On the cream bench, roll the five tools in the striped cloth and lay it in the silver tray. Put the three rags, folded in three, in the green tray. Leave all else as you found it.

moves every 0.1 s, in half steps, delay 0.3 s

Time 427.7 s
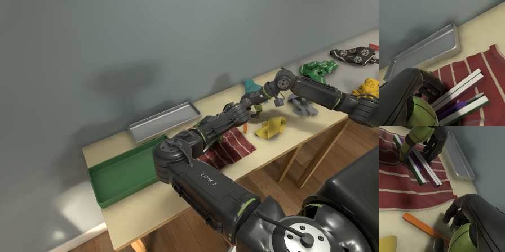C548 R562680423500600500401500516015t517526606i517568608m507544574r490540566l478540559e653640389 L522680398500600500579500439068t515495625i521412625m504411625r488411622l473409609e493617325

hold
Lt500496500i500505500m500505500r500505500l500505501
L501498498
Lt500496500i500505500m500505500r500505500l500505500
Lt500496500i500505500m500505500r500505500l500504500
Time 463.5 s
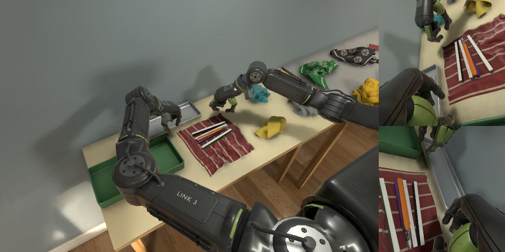C548 R534669422500600500401500517011t518528607i517566607m506543574r490540566l478539559e627637391 L484663397500600500431500428017t515475624i515429626m506456574r490460566l479461560e477608308

R511496512502482501500
R512496514502484501500
R512496514499484502500
R513498512499482502500
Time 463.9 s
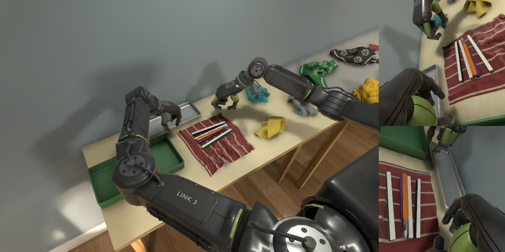C548 R536669424500600500400500505011t518528607i517566607m506543574r490540566l478539559e626635393 L484663397500600500431500428017t515475624i515429626m506456574r490460566l479461560e477608308

R511498512500482500500
R509496511500486500500
R508496509500488500500
R506498506500490500500
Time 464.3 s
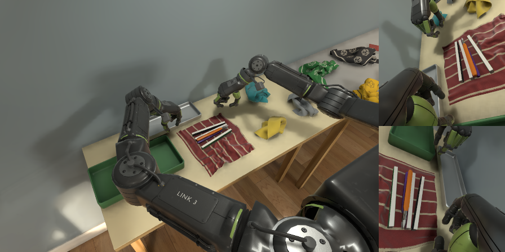C548 R539669428499600500400499490011t518528607i517566607m506543574r490540566l478539559e626633393 L484663397500600500431500428017t515475624i515429626m506456574r490460566l479461560e477608308

R505496504500494500500
R504496501
hold
hold
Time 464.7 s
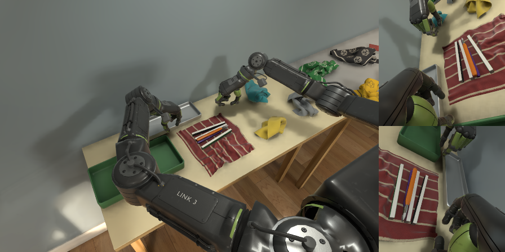C548 R540669430500600500402500482011t518528607i517566607m506543574r490540566l478539559e624631394 L484663397500600500431500428017t515475624i515429626m506456574r490460566l479461560e477608308

Rt500499501i500501502
Rt500493509i498509511
Rt500480517i497524517
R503498499t499468515i498532513
Rt500471508i500525505
Rt498479500
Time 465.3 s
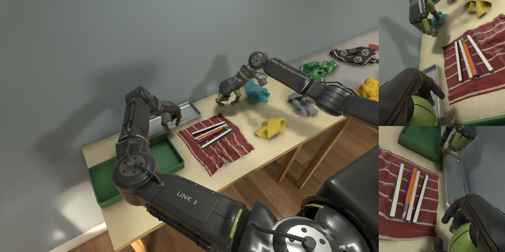C548 R540669431500600500402500481019t518524612i516572616m506543574r490540566l478539559e623631394 L484663397500600500431500428017t515475624i515429626m506456574r490460566l479461560e477608308

Rt498490498i501507498
Ri500504499
hold
hold
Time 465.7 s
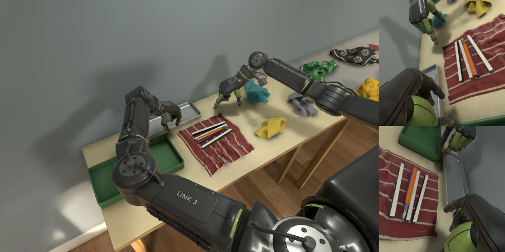C548 R541669431500600500402500481067t517491624i515602625m506544574r490540566l478539559e623631394 L484663397500600500431500428017t515475624i515429626m506456574r490460566l479461560e477608308

hold
R499498496500502500500t500507502i500495502
R499498491500506500500
R496498486500510500500
R494498486502514501500i500498501
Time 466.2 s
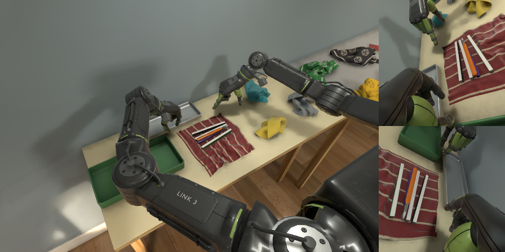C548 R541669431500600500402500481072t515488623i515606624m506544574r490540566l478539559e624631394 L484663397500600500431500428017t515475624i515429626m506456574r490460566l479461560e477608308

R493498481500518500500t500506501i500494502m500500498r500500498l501500499
R492498479500520500500t500501500i500498500m500500501r499500500l501500500
R490498478501522498500t500504501i500495501m500500499r500500499l500500499
R490498478501522498500t500505501i500496501m500500497r500500497l500500497
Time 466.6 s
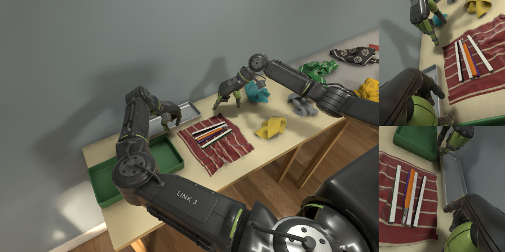C548 R539669428499600500401499489063t515494625i515601625m506544574r490540566l478539559e625632394 L484663397500600500431500428017t515475624i515429626m506456574r490460566l479461560e477608308

R490498478500522500500t500499500i500501500m500500501r500500501l500500501e507506498
R490498480500522500500t500502500i500497500m500500499r500501500l501500500
R490498480500522500500t500502500i500496500m500500497r500501498l500501498
R490498478500522500500m500500497r500500497l501500497
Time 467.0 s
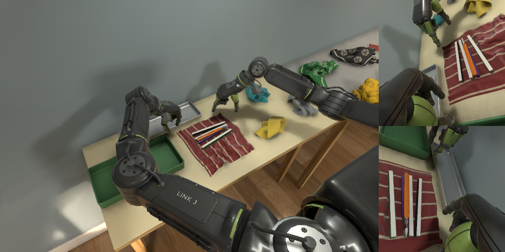C548 R537669424500600500400500503057t516498625i515596626m506544573r490540565l479539559e627635393 L484663397500600500431500428017t515475624i515429626m506456574r490460566l479461560e477608308

R490498478500524500500t500502500m500500497r500500497l501500497
R490498480500524500500t500494499i500507499m500500504r500499503l500500502
R489498482500522500500r500500504l500500502
R489498482501522498500l500499502
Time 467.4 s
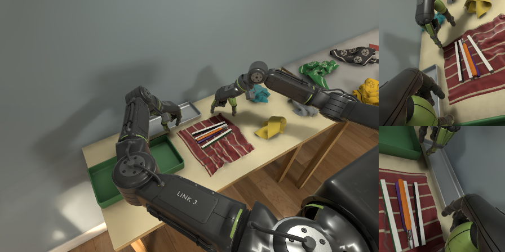C548 R535668420500600500402500519051t516501626i515592627m506544570r490541563l479540557e628637392 L484663397500600500431500428017t515475624i515429626m506456574r490460566l479461560e477608308

R491500482501522498500l500500502
R490500480502522501500
R490500480502522501500
R490500480500522500500
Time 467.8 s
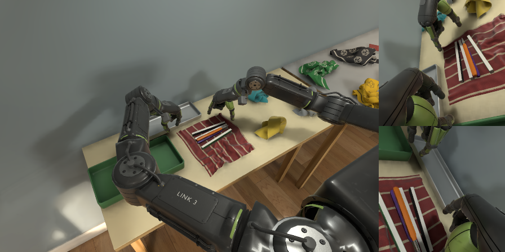C548 R532668416500600500408500538059t515496625i515598626m506543574r490540565l479539558e626639390 L484663397500600500431500428017t515475624i515429626m506456574r490460566l479461560e477608308

R489500482500522500500
R489502482500522500500
R491504482500522500500
R491504482501522498500
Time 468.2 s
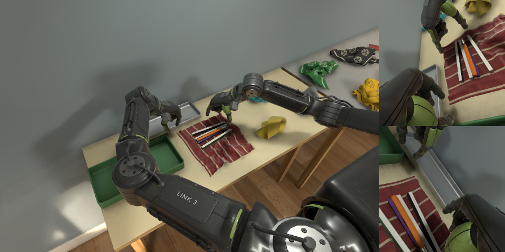C548 R529669411500600500415500553060t516496625i515598626m506544574r490540566l478539559e623641388 L484663397500600500431500428017t515475624i515429626m506456574r490460566l479461560e477608308

R490504484501522498500
R490504486500522500500
R492506487500522500500
R493508487500522500500
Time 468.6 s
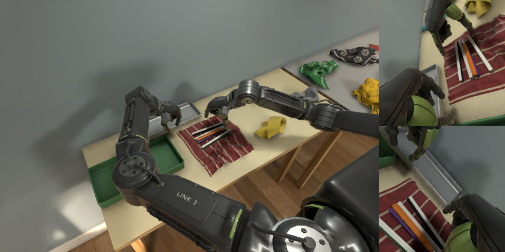C548 R527670408500600500424499565060t516496625i515598626m506544574r490540566l478539559e618643385 L484663397500600500431500428017t515475624i515429626m506456574r490460566l479461560e477608308

R495516490500522500500
R497528491500522500500
R498538493500516500500
R501540498500508500500
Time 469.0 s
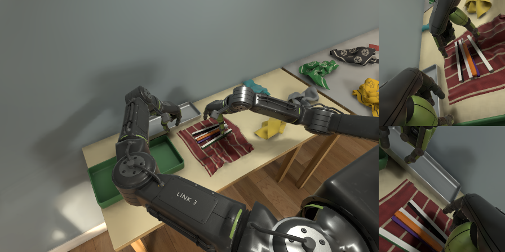C548 R524671405500600500436500577060t516496625i515598626m506544574r490540566l478539559e614645382 L484663396500600500431500428017t515475624i515429626m506456574r490460566l479461560e477608308

R503532499502504501500
R503524499
R503510499500500500500
R503502499
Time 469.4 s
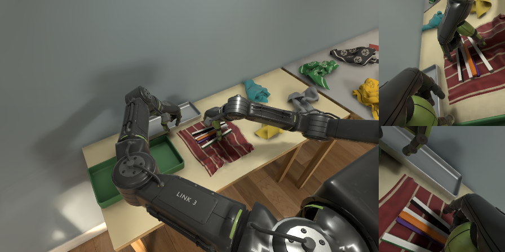C548 R523679404500600500448500585060t516496625i515598626m506544574r490540566l478539559e611648379 L484663396500600500431500428017t515475624i515429626m506456574r490460566l479461560e477608308

hold
hold
Ri500499500
Rt500505501i500495501m500500498r500500498l500500499
R502498501m500500497r500500497l501500497
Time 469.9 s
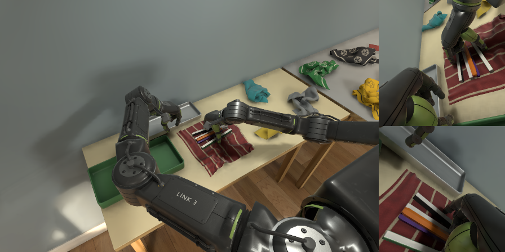C548 R523683404500600500448500586060t516496625i515598626m506544574r490540566l478539559e612649378 L484663396500600500431500428017t515475624i515429626m506456574r490460566l479461560e477608308

Rt500504501m500500497
Rm500500497r500500497
Rt499500500i500501500m500500497r500500497l500501498
Rr500501498
hold
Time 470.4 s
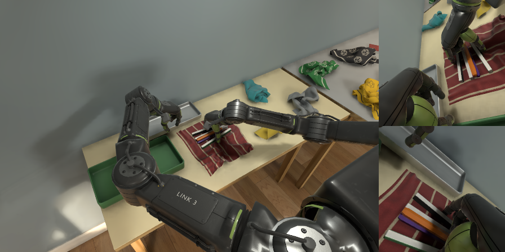C548 R523683404500600500448500586054t516500626i515593627m506544571r490540563l479539557e612649378 L484663396500600500431500428017t515475624i515429626m506456574r490460566l479461560e477608308

hold
hold
R502496501
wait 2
Rt500499500
hold
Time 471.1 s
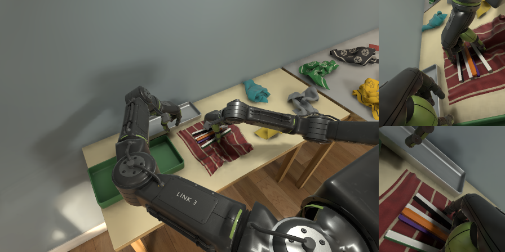C548 R523683404500600500448500586055t515500626i515595627m506544568r490541561l479540555e612649378 L484663396500600500431500428017t515475624i515429626m506456574r490460566l479461560e477608308

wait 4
Rt500505499i500495499m500500506r500499505l500499505
R502498501t500506499i500493499
Rt500505499
Rt500507499i500492499
Rt500509499i500491499
Rt500509500i500491500
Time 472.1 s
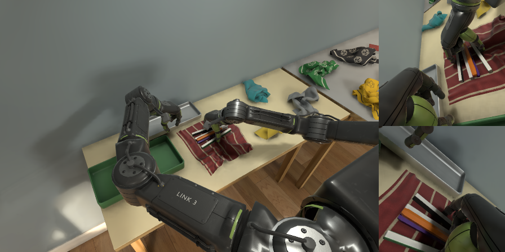C548 R523683404500600500448500586048t515503625i515589626m506543573r490540565l479539559e612649378 L484663396500600500431500428017t515475624i515429626m506456574r490460566l479461560e477608308

Rt500503500
Rt500503500
Rt500503500
hold
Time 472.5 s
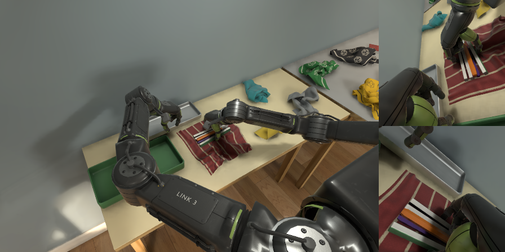C548 R523683404500600500448500586035t515512624i515580625m506544574r490540566l479539560e612649378 L484663396500600500431500428017t515475624i515429626m506456574r490460566l479461560e477608308

Ri500495500l500500499
Rt500503499i500493499m500500497r500500498l500500498
Rt500503499r500500497l501500497
Rt500503500m500500497
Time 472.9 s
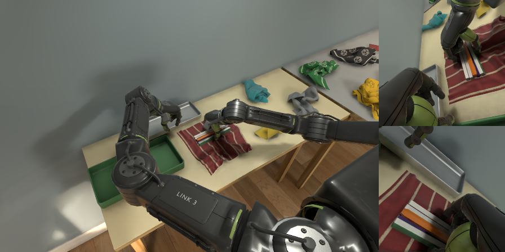C548 R523683404500600500448500586031t515515625i515578626m506544574r490540566l479539560e612649378 L484663396500600500431500428017t515475624i515429626m506456574r490460566l479461560e477608308

Rt500502500m500500498r499501498
Rt500501500
Rm500500501
Ri500499500m500500501r500500501
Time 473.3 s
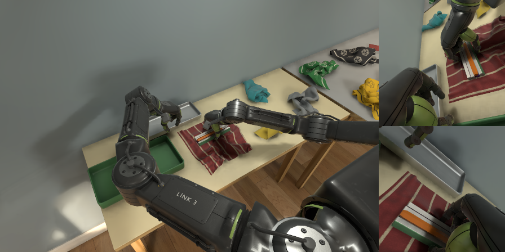C548 R523683404500600500448500586026t515517624i515573625m506544571r491540563l479539557e612649378 L484663396500600500431500428017t515475624i515429626m506456574r490460566l479461560e477608308

R503496499t500497501i500504501m500500502r500500502l500500501
Rt500495500i500508500m500500502l500500502
R502496501t500491500i500513500m500500502r500500502
Rm500500502r500500502l500500502
hold
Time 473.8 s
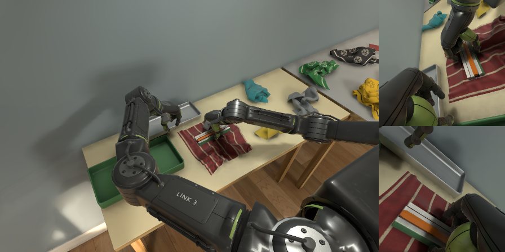C548 R523683404500600500448500586028t515516624i515574625m506544571r490541563l479539557e612649378 L484663396500600500431500428017t515475624i515429626m506456574r490460566l479461560e477608308

hold
hold
Rt500503500i500498500
Rt500508500i500494500m500500499r500500499l501500499
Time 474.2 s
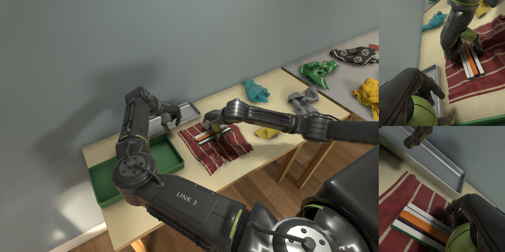C548 R523682404500600500448500586043t515507624i515586625m506543574r490541566l478539560e611649378 L484663396500600500431500428017t515475624i515429626m506456574r490460566l479461560e477608308

Rt500501500i500499500m500500501r500499500l501500500
Rt500505500i500496500m500500499l500500499
Rt500499500i500499500m500500501r500500501l500500501
Rt500504500i500495500m500500499r500501500l500500499
Rt500499500i500499500m500500501r500500501l500500501
Rt500505500i500495500m500500499r500500499l500500499
